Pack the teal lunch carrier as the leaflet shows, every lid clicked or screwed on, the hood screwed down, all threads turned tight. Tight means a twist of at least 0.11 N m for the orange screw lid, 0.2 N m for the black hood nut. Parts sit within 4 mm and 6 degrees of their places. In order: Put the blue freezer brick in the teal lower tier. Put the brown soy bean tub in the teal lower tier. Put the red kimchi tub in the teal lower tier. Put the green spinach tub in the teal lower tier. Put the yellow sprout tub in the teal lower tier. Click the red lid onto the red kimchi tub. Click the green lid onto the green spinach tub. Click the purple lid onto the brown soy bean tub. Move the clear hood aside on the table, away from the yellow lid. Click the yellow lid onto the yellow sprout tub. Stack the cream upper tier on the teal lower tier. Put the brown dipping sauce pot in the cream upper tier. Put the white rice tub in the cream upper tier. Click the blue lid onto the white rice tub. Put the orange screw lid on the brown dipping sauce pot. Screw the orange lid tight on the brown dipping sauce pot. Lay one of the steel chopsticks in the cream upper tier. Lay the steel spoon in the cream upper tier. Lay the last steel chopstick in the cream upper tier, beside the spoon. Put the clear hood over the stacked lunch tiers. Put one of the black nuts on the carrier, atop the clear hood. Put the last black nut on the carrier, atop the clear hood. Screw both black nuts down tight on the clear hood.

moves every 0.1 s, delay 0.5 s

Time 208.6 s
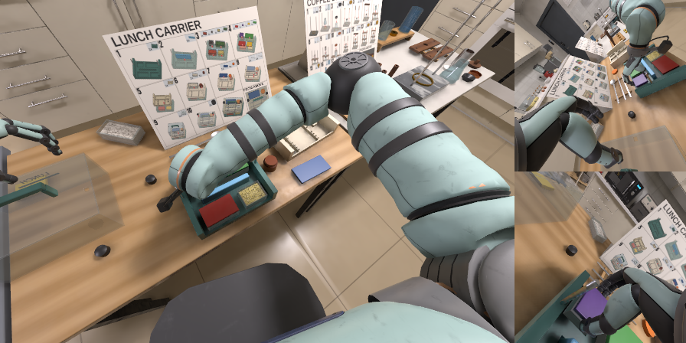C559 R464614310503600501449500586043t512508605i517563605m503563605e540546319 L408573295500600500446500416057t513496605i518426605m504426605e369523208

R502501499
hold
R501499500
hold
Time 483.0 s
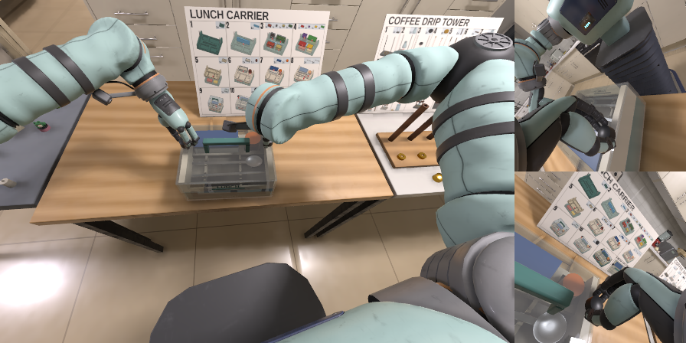C560 R512595330500600500525500597021t513521604i518555605m503555606e579537315 L460594325501600500416501555021t512479605i518445606m503445606e404548278

Li499498500m501499500
Ri501500500 Li499499500
hold
R500498499500495500500 L501499499500495500500
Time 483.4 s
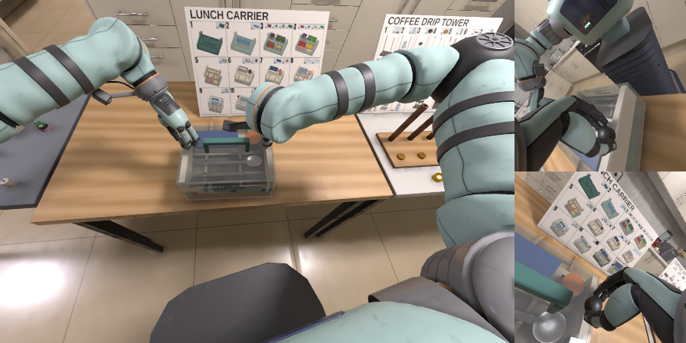C559 R512595330500600500525500597027t513519604i517558605m503559606e579537315 L459594326501600500416501555027t512481605i519442606m503442606e404549279

R499499498500476500500 L501499499500476501500e484498490
R498499498500458501500 L500499499500457501500
R500498498500450501500 L500498499500450500500
R501498498500447500500 L501498499501449500500
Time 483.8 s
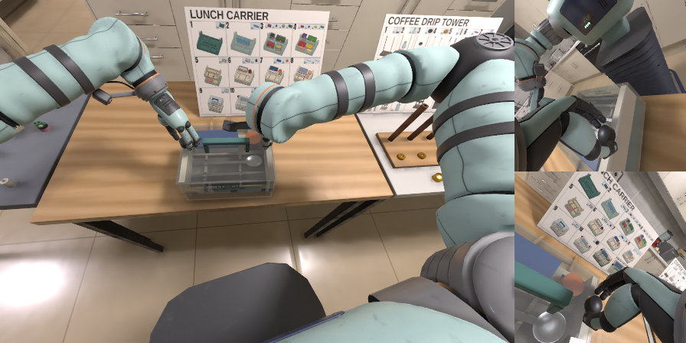C560 R512595330500600500525500597032t513517604i518562606m503562606e579537315 L459594326501600500416501555032t513483604i518438605m504438605e404549279

R500498498500447501500 L501498499501448500500e479478480
R500498499500448501500 L500498499501448499500
R501498499500449502500 L500498499501450499500
R501498500500449502500 L501499499500451499500
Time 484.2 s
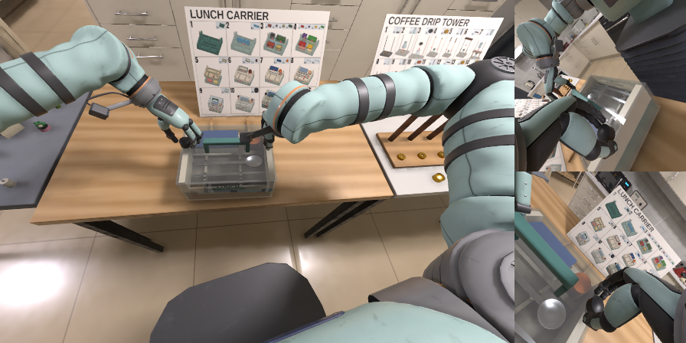C560 R511595329500600499482501598032t513517604i518562606m503562606e588542312 L460595326499600499401499513032t513483604i518438605m504438605e397547274

R500498501500449501500 L500498500500450500500
R500498500500449501500 L500498500501448500500
R500498499499448501500 L500498501502448500500
R500498498499451501500t500502501i500496500m500496500 L500497501501452501500t500498501i500503500m500503500
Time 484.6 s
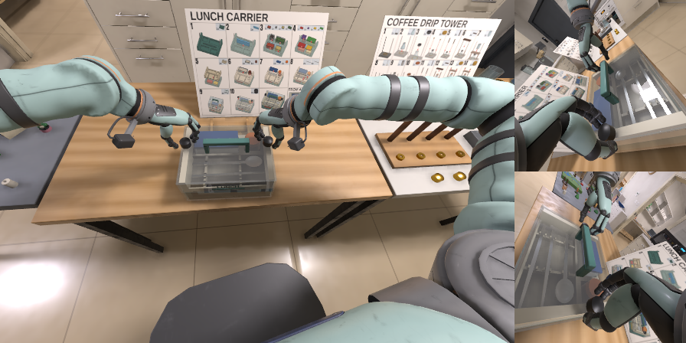C559 R512596329502600499417502555032t513517604i518562606m503562606e602544303 L460595327499600499421498439032t513483604i518438605m504438605e387539266

R499497498499469501500t500504501i500494500m500494500 L500497499501470501500t500496501i500505500m500505500
Rt500505500i500494500m500494500 L500498498t500495500i500505500m500506500
Rt500506500i500494500m500494500 Lt500494500i500506500m500506500
Rt500501500i500494500m500494500 Lt500494500i500506500m500506500
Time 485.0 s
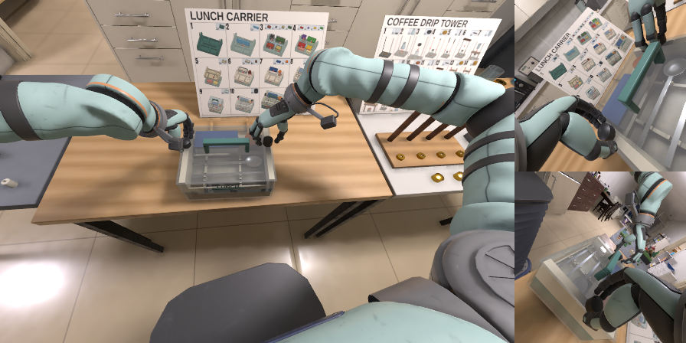C559 R512595330501600501402501481032t513517604i518562606m503562606e601547304 L460595327501600498486498401032t513483604i518438605m504438605e391531269

Ri500494500m500494500 Lt499500500i500504500m500506500
Rt500504499i500498499m500499499 Lt500494498i500504498m500502498
Rt501511497i499495498m501498498 Lt501487496i499507497m500503497
Rt501517496i499492497m501496498 Lt501482494i499510496m500504497
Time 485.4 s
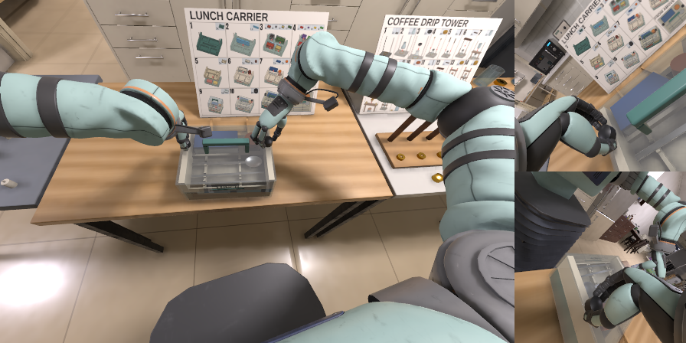C559 R512595329500600500415500447023t513520605i518556606m503556606e593551308 L460595327501600500522499402024t513480605i518443605m504443606e399528274

Rt502519494i499489496m501494497 Lt501483495m500505498
R500498499501503500500t502518495 L499497499500503500500i500510497
R499498499501522499500 L499498499500521500500m500506498
R499498499500542499500m500493498 L500498498500541500500
R499498499500551500500 L500498497500550500500e474511480
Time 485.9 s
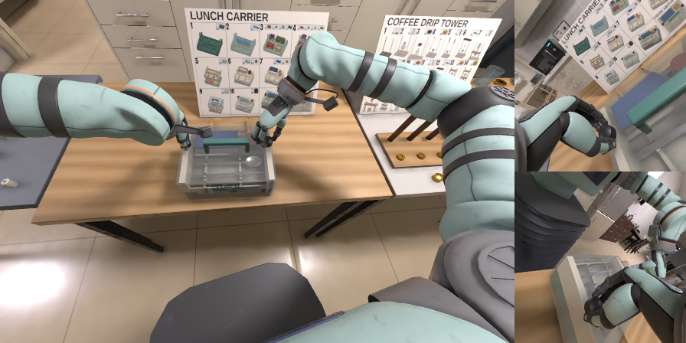C559 R512595329500600500415500447020t513520605i518552605m503553606e593551308 L460595327500600500521500402020t513478605i518445605m504446605e399528274

R499498499501552501500 L499498498500552499500
R500498499501551501500 L499498498500551499500
R500499499500550500500 L500498498501550499500
R500498499500551500500 L500498499501550498500
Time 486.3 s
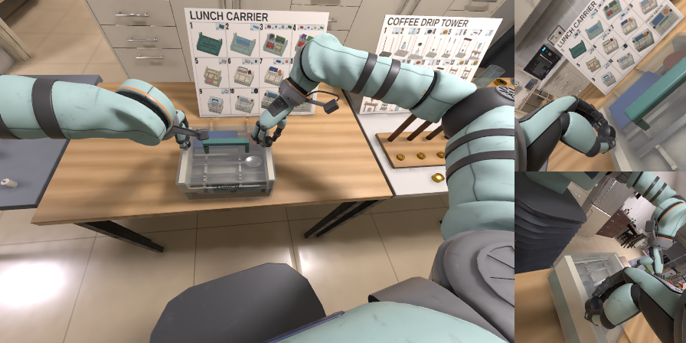C559 R512595329501600500409501459018t513522604i518552605m504553605e596550307 L460595327500600499508499400019t513477604i518446605m503446605e396529272

R500498499501552501500 L499497499500551498500
R500498500501553501500 L500497498500552499500
R500498500501553500500e460496525 L500498498500553499500
R500498499501552499500 L500497498500552499500
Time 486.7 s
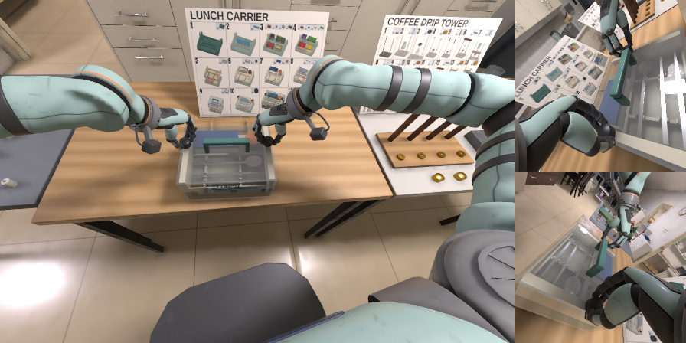C559 R512595329501600500406501535018t513522604i518552605m503553606e603543302 L460595326499600499437498423018t514476604i518445605m503445605e388533266

R500498499501550499500 L500497498500549500500
R500497499501532499500 L500497498500532500500
R500497498501512499500
L501497497500502501500
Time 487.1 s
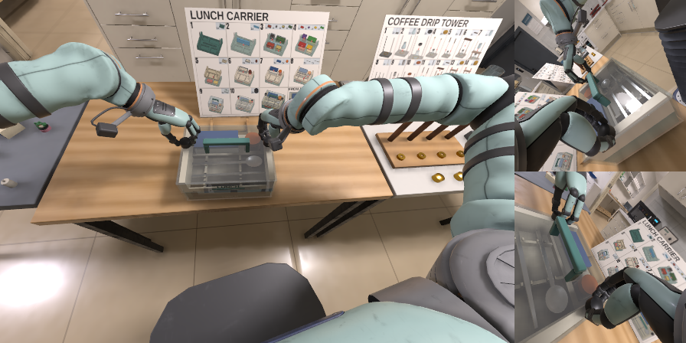C559 R512595330500600499459501591018t513522604i518553605m503553606e596543307 L460595326499600500401499489018t514476604i518445605m503445605e391544270

hold
hold
hold
hold
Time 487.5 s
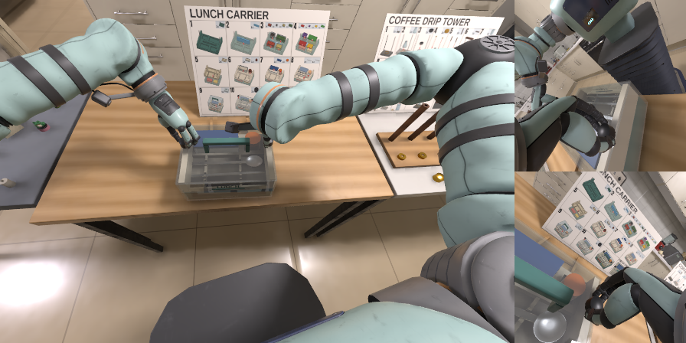C560 R512595330499600500524500597018t513522605i518552605m503553606e580537315 L460595326501600499415501553018t514476604i518445605m503445605e404547278

R500498497 Lt500485495i499511497
hold
L500497498
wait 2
Rt500509498i500494498m500496498 Lt500491498i499506498m501503499
Rt500501500i500499500m500499500 Lt500499500i500501500m500501500
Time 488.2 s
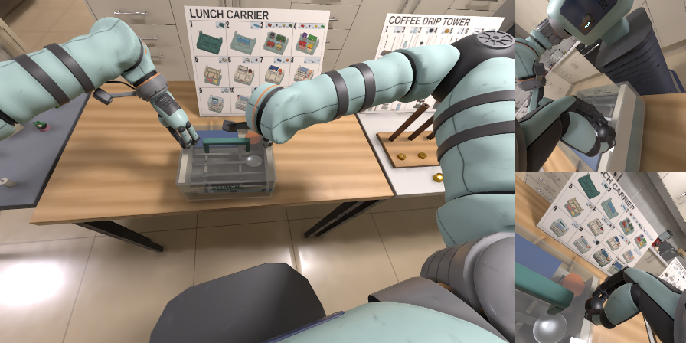C560 R512595329500600500526500597018t513522605i518553605m503553606e579536315 L460595325500600499416501555018t513477604i518446605m503446605e404547279

Rt500499500i500501500m500501500 Lt500501500i500499500m500499500
Rt500498500i500501500m500501500 Lt500501500i500499500m500498500
Rt500498500i500501500m500502500 Lt500501500i500498500m500498500
Rt500497500i500502500m500502500 Lt500502500i500498500m500497500
Rt500495500i499507499m500508499 Lt500505500i500494500m500495500
Rt500497500i499507499m500506499 Li500495500
Rt500499500i499505500 Lt500502500
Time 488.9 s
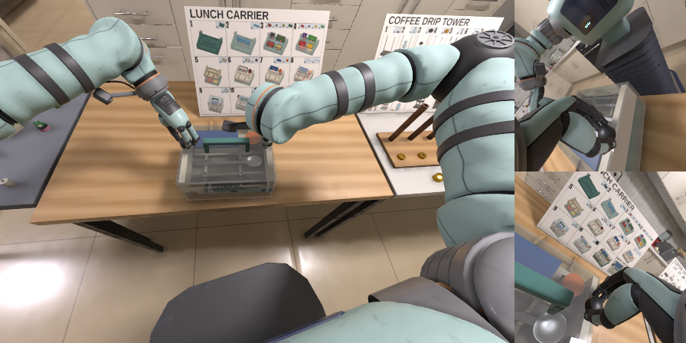C560 R512595330500600500526500597021t513521605i518555606m503555606e578536315 L460594326500600499416501555022t513479605i518444606m503445606e404547279

Ri500501500
R499498499500490500500m500499500 L500499499500490500500
R499499498500469500500 L501499499500469501500
R500499497500454500500 L501498499500454501500
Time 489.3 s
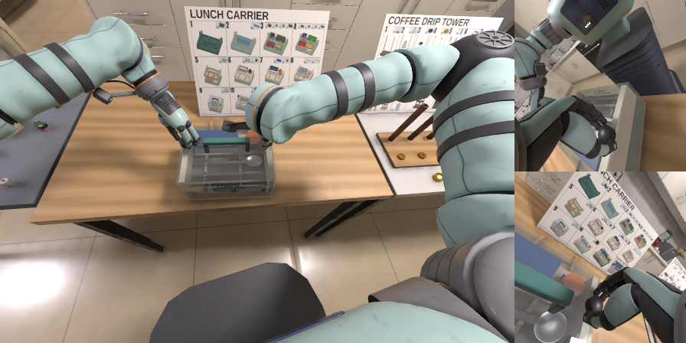C560 R512595330500600500526500597030t513517605i518559605m503560606e578536315 L460594326500600499416501555029t513482605i518440606m503440606e405547279

R500498497500449500500 L501498498501449500500
R500498498500448501500 L500498499501448499500
R501498499500447501500 L500498500501448499500
R501498499500448501500 L500498500501449500500
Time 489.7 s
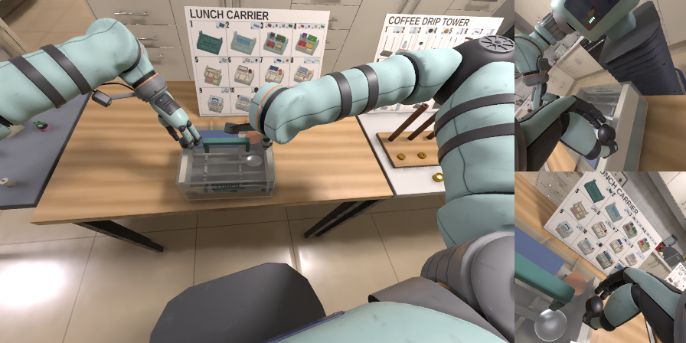C560 R511595329500600500513500599032t513517605i518562605m503562605e580537315 L460595326500600499410500543032t513483605i518438606m503439606e403547278

R500498499500449502500 L501498499500451499500
R500498499500450501500 L501498499500451499500
R501498500500449501500 L500498500501449500500
R500498500499448501500 L500498500501448501500
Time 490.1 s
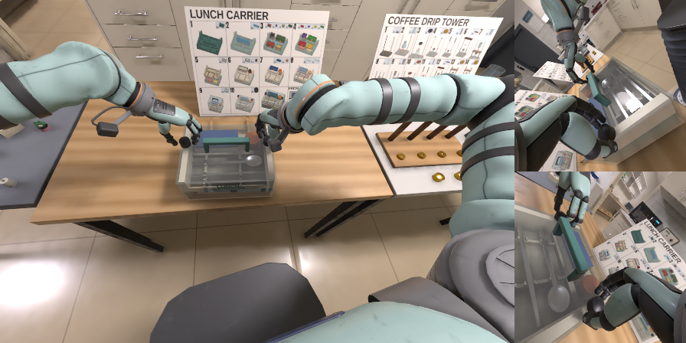C559 R511595329502600499440502580032t513517605i518562605m503561605e598544306 L460595326499600499405499468032t513483605i518438606m503439606e390544269

R500498499499448501500 L500498500501448501500
R500498498499456501500t500505500i500496500m500495500 L500497501501457501500t500494500i500506500m500505500
R499498498499476500500t500506500 L500497500501477501500m500506500
R499498498i500496500m500495500 Lt500494500i500507500m500506500
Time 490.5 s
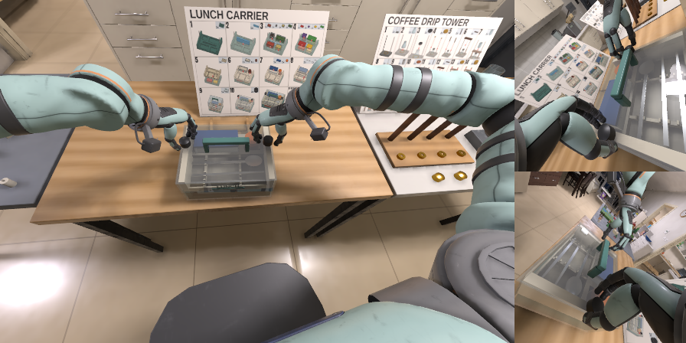C559 R512595329502600501401502515032t513517605i518562605m503561605e603544302 L460595326500600498454498411032t513483605i518438606m503439606e388533266

Rt499500500i500496500m500495500 Lt500499500i500507500m500506500
R499498499500500500500i500496500m500495500 Li500507500m500506500
Ri500496500m500495500 Lt500498499i500503499m500501499
Ri500496500m500499499 Lt500491498i500505498m500501499
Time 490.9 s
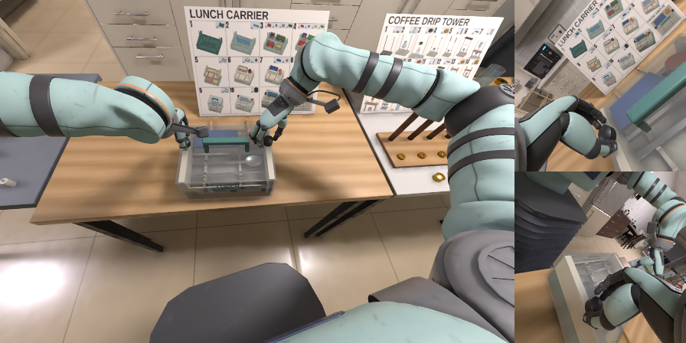C560 R512595329499600500414500449028t513519605i518560605m503559605e595550307 L460594327501600499519499402028t513481605i518441606m503441606e398528273

Ri500496500m501500499 Lt501484496i499508497m501503498
Ri500495500 Lt501480495i499511496m501505498
Rt501508498i500498499m500497499 Lt501486496i499509497m500504498
Rt501513497i500495498m500495499 Lt500487497i499508498
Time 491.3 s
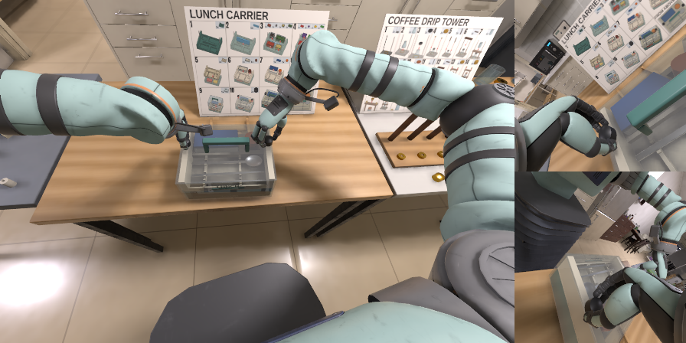C560 R512595329500600500415500447023t513519605i518555605m503553606e594550308 L460594327500600500522500402022t513481605i518447606m503447606e400527274

Rt501514497i499494498m500495499 Lt500486496i499509497
R499498498500508500500i499493498 L499498498500508500500
R499498498500529499500m500495498e515490490 L499499498500528500500t500487497i500508497m501503499e480509488
R499498499500545499500 L499499498500545499500t500486496i500509497m501504499
R499498499501551500500t501514496i500492497m500494497 L499498497500551499500t500484496i500510497
R499498499501552500500t502515496i500491497m501493498 L499499497500552499500t500483495i499511496m500506498
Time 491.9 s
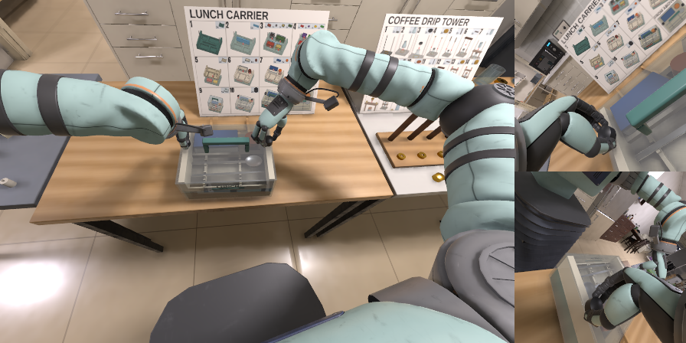C560 R512595329500600500415500447019t513521605i518552605m503553605e593550308 L460595327500600499522499402019t513479605i518447606m503447605e400527274

R500498499500550501500t502517495i500490496m501492497 L499499498501551499500i499512496
R500498499500550501500 L499498499501550499500
R499498499501551500500 L498498499500550499500
R500498499501552500500t502515496 L499498499500551499500
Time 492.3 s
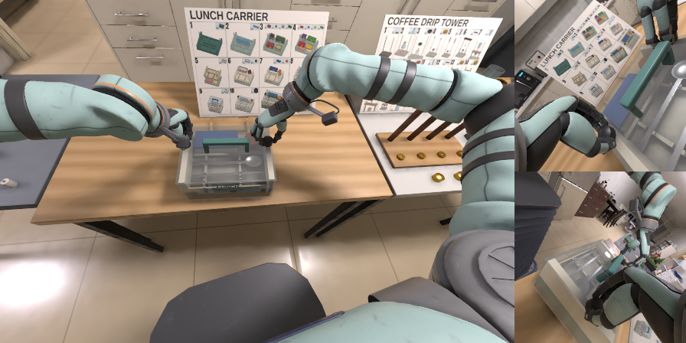C559 R512595329501600500400501493019t512521605i517552605m503553605e599546305 L460595327500600498474498403019t514478604i518446605m503446605e392531270

R500498499501553500500 L499498499500552498500
R500498499501553499500 L499498499500552498500
R500498499500553499500 L499498499500552499500
R500497499501546499500 L500498499500546500500
